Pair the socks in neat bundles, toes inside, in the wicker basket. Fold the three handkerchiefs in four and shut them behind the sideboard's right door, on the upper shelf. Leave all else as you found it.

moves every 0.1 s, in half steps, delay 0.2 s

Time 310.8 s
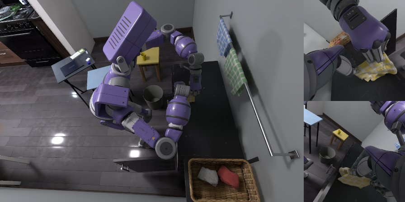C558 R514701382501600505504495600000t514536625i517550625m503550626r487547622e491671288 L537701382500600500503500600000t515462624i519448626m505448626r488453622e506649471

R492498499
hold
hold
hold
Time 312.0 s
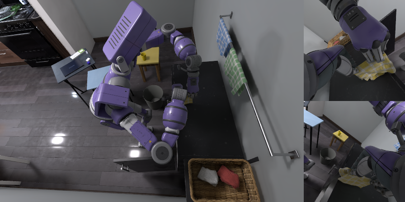C558 R510703378500600509504491600000t514536625i517550625m503550626r487547622e485672282 L534702377499600504504496600000t515462624i519448626m505448626r488453622e509647466

R495522474504500500500 L499522474504500500500
R495524474504500500500 L499524476
R496524473504500500500 L499524474505500498500
R497524475504500501500 L499524474
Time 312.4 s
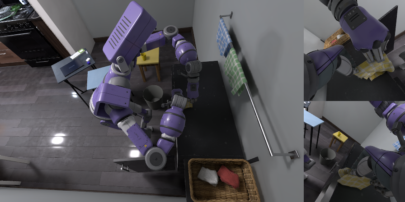C558 R510707372501599512504488599000t514536625i517550625m503550626r487547622e478673277 L533707371500600507504493600000t515462624i519448626m505448626r488453622e511648460

R497526475504500501500e473496481 L499524474504500500500
R497524475504500500500 L500524477504500500500
R497524473504500500500 L499522474505500498500
R497524473504500501500 L500522472505500498500
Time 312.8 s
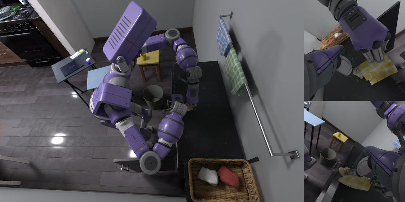C558 R509713366501599516504484599000t514536625i517550625m503550626r487547622e472673273 L532713365500599511504489599000t515462624i519448626m505448626r488453622e513650454

R496524473504500501500 L500524472507500498500e507500460
R497524473504500500500 L499524474506500500500e506500462
R497524473504500500500 L500522472504500500500
R497524473504500500500 L499522474505500498500
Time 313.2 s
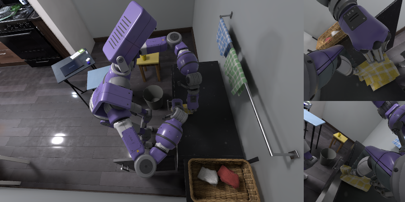C558 R509717361501598519504481598000t514536625i517550625m503550626r487547622e466672270 L532717360500599515504485599000t515462624i519448626m505448626r488453622e515650446

R498524471504500500500 L501522475507500498500
R496524471504500500500 L499522474507500498500
R496524471506500500500 L498522471507500498500
R497522473506500500500 L500522472507500498500
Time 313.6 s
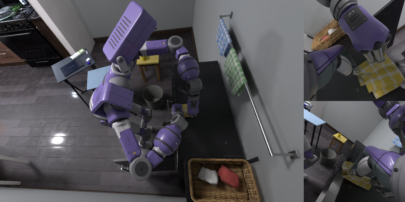C558 R509722356501598522503478598000t514536625i517550625m503550626r487547622e461672267 L532722355500598520504480598000t515462624i519448626m505448626r488453622e516652438

R498522471506500500500 L502522473507500498500
R496524471506500500500 L500522472507500498500
R496524471504500500500 L498520471507500498500
R497522469504500500500 L500520472506500500500
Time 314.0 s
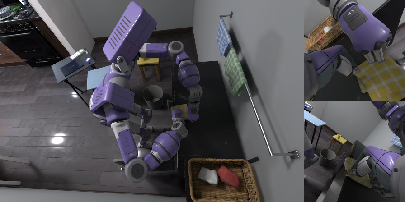C558 R509726350501596527503473596000t514536625i517550625m503550626r487547622e457672266 L532726349501597525504475597000t515462624i519448626m505448626r488453622e516655428

R497518469504500500500 L501518470506500500500
R497516469 L499514470e490522466
R497512473 L499510476e492526477
R499508480 L500506483e493520484
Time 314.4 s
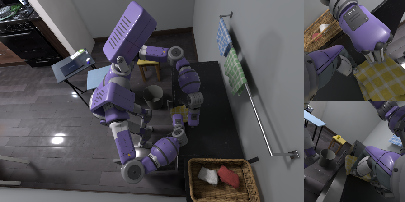C558 R508730343501596529503470595000t514536625i517550625m503550626r487547622e454671265 L531730342500596530504470595000t515462624i519448626m505448626r488453622e514658419

R498506489 L500502489e495510490
hold
hold
hold
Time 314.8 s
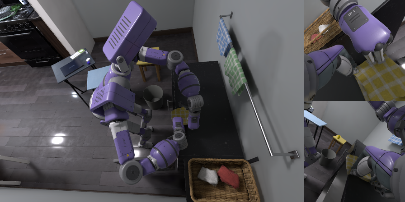C558 R508731341501596529503471596000t514536625i517550625m503550626r487547622e453670264 L531731340501596529504471595000t515462624i519448626m505448626r488453622e513661417

Rt504523491i503488495m501494496r500502500 L502500501t502481492i501511495m500505497r500498500
Rt502508496i503500499m501505499r499511501 Lt501495497i502499499m499494499r499489501
Rt501491499i502517501m501516500r499521500 Lt500511500i502485500m499487500r499476502
Rt500484499i500521501m501520500r500521500 Lt500517501i501482501m500483500r500475501
Rt500483501i500519500m501516500r501513499 Lt499518501i501483499m500485500r501486499
Rt500491500m500508500r501506499 Lt500509500i500492499m500492500r501496498
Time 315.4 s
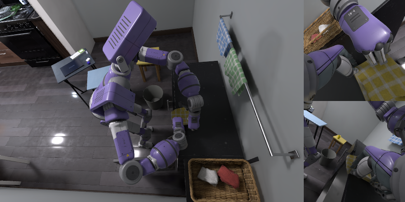C558 R508731341501596529503471596011t515534624i521559626m504561626r487563622e453670264 L532731340501596529503471596012t515466623i521440626m504439625r487435624e513661417

Ri500503499m500502500 Lt500503500
hold
hold
hold
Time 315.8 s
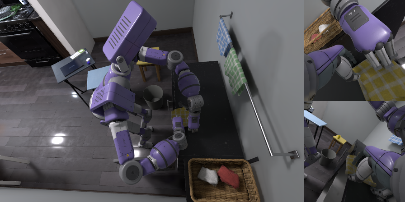C558 R508731341501596529503471596036t515521624i521572625m504572625r488572621e453670264 L532731340501596529504471596036t515479624i521428625m504428625r488427622e513661417

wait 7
Re495512502
Re489524506
Re486528508
Re486530509
Re487530510
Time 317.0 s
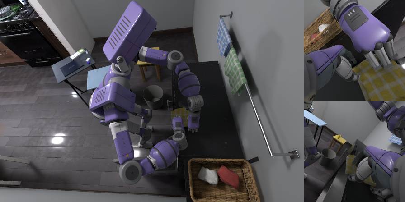C558 R508731341501596529503471596036t515521624i521572625m504572625r488572621e451674265 L532731340501596529504471596036t515479624i521428625m504428625r488427622e513661417

R498488499 L499488497498500499500
R495468496e491492495 L500470496494500500500e502504516
R492458493503504499500 L499452497487500499500e506504530
R491464490505510498500 L498446499483496500500e508494540
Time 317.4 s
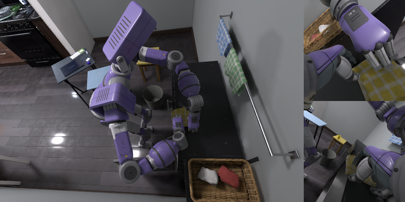C558 R508730341501596529503471596036t515521624i521572625m504572625r488572621e448677266 L531729339501596528504472596036t515479624i521428625m504428625r488427622e513661419

R493476491508518497500 L502450507481490499500
R495484490512522496500 L501462520479484498500
R497488490515524495500 L500468534480482496500
R497490490513526494500 L499470547480480496500
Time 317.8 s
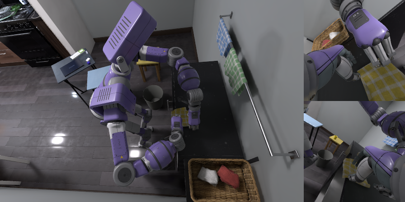C558 R506722339506594533512466593036t515521624i521573625m504572625r488572621e442668262 L531718340501599516498484599036t515479624i521428625m504428625r488427622e515659430

R499492491513528494500 L501474558480478496500
R501494492514528492500 L501478569480478496500
R501496492511522494500 L500482566482482497500e480500595
R500498494508516497500 L499488553486488497500
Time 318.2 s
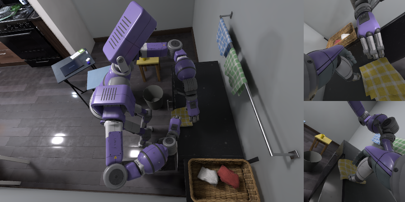C558 R507720337518590541529456585036t515521624i521573625m504572625r488572621e437658259 L531712350504600500482500598036t515479624i521428625m504428625r488427622e513660450

R501500496508514497500 L499492542490490498500
R501500498508512497500 L499494540492490499500
R500498496508514497500 L498494549490488498500
R499498491508520497500e441544509 L497492568484484496500
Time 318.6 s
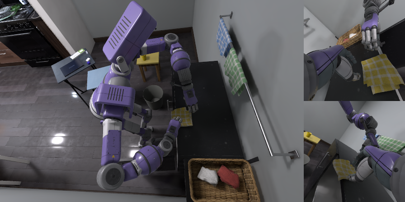C558 R507720336526586544537449578036t515521624i521573625m504572625r488572621e436654259 L531709361507599490473511596036t515479624i521428625m504428625r488427622e508660464

R502498490511526494500e430556516 L495490584481480495500
R501498492514528492500e431558523 L494492588480480496500
R501500492513528494500e431560529 L493494585480478496500
R501500492513526494500e435560535 L492498576482478495500
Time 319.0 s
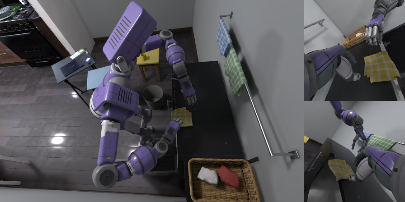C558 R508719334536582545547442567036t515521624i521573625m504572625r488572621e422665261 L530707376512597479461524589036t515479624i521428625m504428625r488427622e495663483

R501500492511526494500e438556538 L489502573485478494500
R501500492508528490500 L488502570490478494500
R500498494504528489500 L487502568492478493500
R500500494504526489500 L485506567494478493500
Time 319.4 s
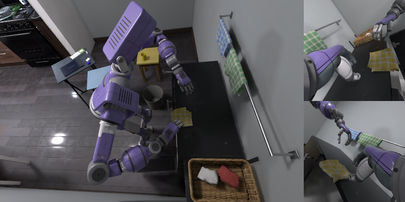C558 R509718332551575543557434549036t515521624i521573625m504572625r488572621e408677269 L527707395522593470447537576036t515479624i521428625m504428625r488427622e478665498

R500500494504526489500 L482508568494476493500
R500500494505528487500 L481508570495476492500
R500500494502528488500 L479510571495476492500
R502500494502526488500 L479512571494476493500
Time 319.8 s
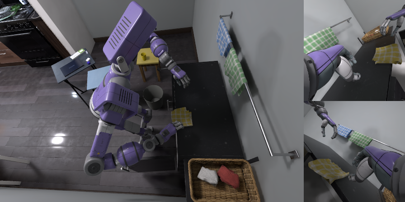C558 R510718330563569535559428536036t515521624i521573625m504572625r488572621e397688282 L524708408531590470438543566036t515479624i521428625m504428625r488427622e460662506

R502502494504528489500 L478514573492476493500
R502502494504528489500 L477516570493478491500
R502500494504528489500 L473518571495478492500
R502500494504526489500 L471520570494476493500
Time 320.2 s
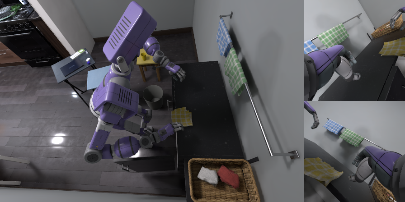C558 R510718329575563522559422521036t515521624i521573625m504572625r488572621e388698300 L519710424541587472431550552036t515479624i521428625m504428625r488427622e446652510

R502502494504528489500 L470520572492476493500
R502502494504528489500 L470522572493476491500
R504502495504526489500e505522614 L472524566495478492500
R504502495502520490500 L477520553496484494500
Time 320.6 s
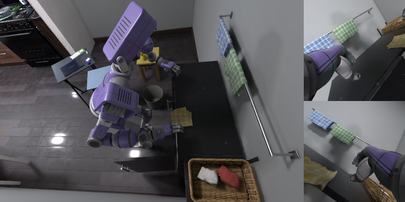C558 R511718327583555507555417507036t515521624i521573625m504572625r488572621e385706325 L513714439551583476426556537036t515479624i521428625m504428625r488427622e441642511

R502502494500514494500 L484514537497488497500
L491508518
hold
L500500500500500500500
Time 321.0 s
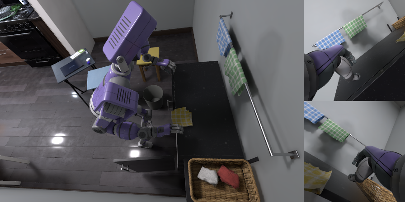C558 R512718325587550497550413498036t515521624i521573625m504572625r488572621e387708339 L508718449557580480425560526036t515479624i521428625m504428625r488427622e440640511

hold
hold
B499501500
B495506500
B490513500
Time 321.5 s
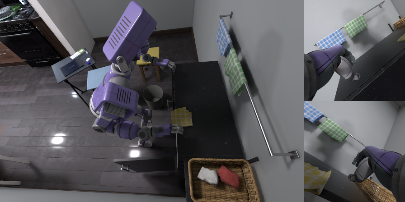C558 R512718325587550497550413498036t515521624i521573625m504572625r488572621e386708339 L508718450557580480425560526036t515479624i521428625m504428625r488427622e439640511

B484521499
B479527499
L499500502 B476530499
B476532499
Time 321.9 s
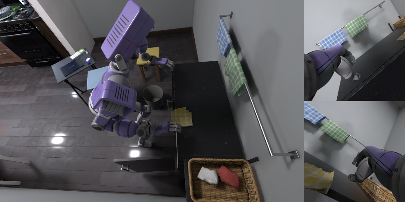C558 R507718332586550497550413498036t515521624i521573625m504572625r488572621e380708348 L503718456557580480425560527036t515479624i521428625m504428625r488427622e433640519

B476532499
B478529499
B481524499
B485519499
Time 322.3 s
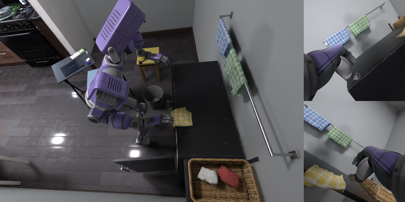C558 R495718348587550496550413498036t515521624i521573625m504572625r488572621e370708362 L492718472557580480425560527036t515479624i521428625m504428625r488427622e424640533

B490512500
hold
hold
hold
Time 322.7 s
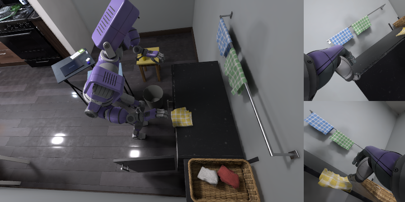C558 R491718354587550496550413498036t515521624i521573625m504572625r488572621e366708368 L488718478557580479425561527036t515479624i521428625m504428625r488427622e420640539

hold
hold
hold
hold
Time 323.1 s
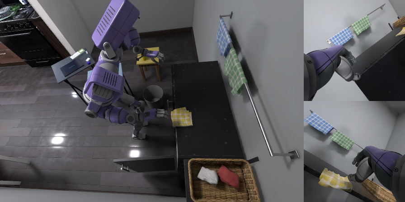C558 R491718353586550496550413498036t515521624i521573625m504572625r488572621e366708367 L488718477557580480425560527036t515479624i521428625m504428625r488427622e420640539

hold
hold
Re497498486
hold
Re496498481
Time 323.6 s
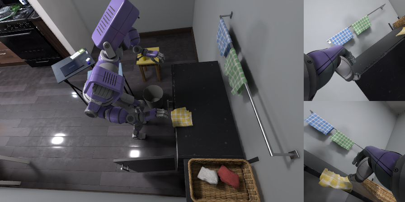C558 R491718353587550496550413498036t515521624i521573625m504572625r488572621e366708366 L488718477557580480425560527036t515479624i521428625m504428625r488427622e420640539

R500506500t500494500i500506500m500506500r500506500
R500516500501500498500t500493500i500507500m500507500r500507500
R502526501500500496500r500506500
R504536501500500494500e514510518
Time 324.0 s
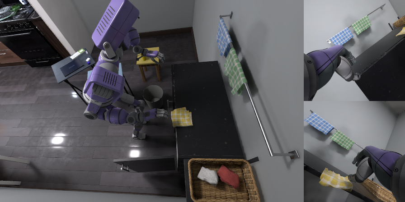C558 R491719353587550496550413498046t515517624i521577625m504577625r488577621e366708365 L488718477557580480425560527036t515479624i521428625m504428625r488427622e420640539

R504542500500500494500e515510510
R503546499500500494500e517512507
R503546499498500493500e516512502
R502546501500498494500e517512496
